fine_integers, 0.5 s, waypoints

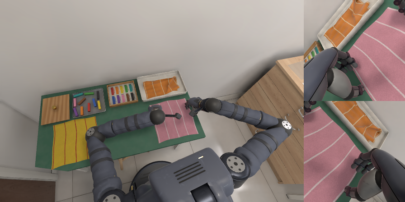R 423 -261 55, -13 -3 -99, 98 18 -13, 43, tips 14 18 124, 21 76 126, 4 76 125, -13 76 121, -28 78 109. L 433 -53 56, -13 3 -99, -95 27 13, 43, tips 15 -18 124, 21 -76 125, 4 -76 125, -13 -76 122, -28 -78 109. Base. Camera 110 106 924, 45 -16 -88, -28 -96 3
42279,-26126,5526,-19545,-23493,1552,4331,1445,1770,12439,2113,7616,12557,370,7586,12527,-1283,7621,12142,-2785,7847,10910,43327,-5302,5646,18450,-24352,-1519,4283,1504,-1801,12448,2143,-7585,12542,387,-7584,12538,-1284,-7631,12191,-2805,-7795,10945,0,0,0

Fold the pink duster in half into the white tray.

41462,-26110,2722,-19498,-23442,1630,4309,1456,1746,12440,2107,7544,12555,376,7506,12520,-1280,7635,12143,-2779,7867,10909,42532,-5336,2805,18389,-24316,-1638,4275,1507,-1816,12449,2138,-7562,12540,389,-7591,12534,-1282,-7645,12192,-2796,-7775,10942,1,3,-3
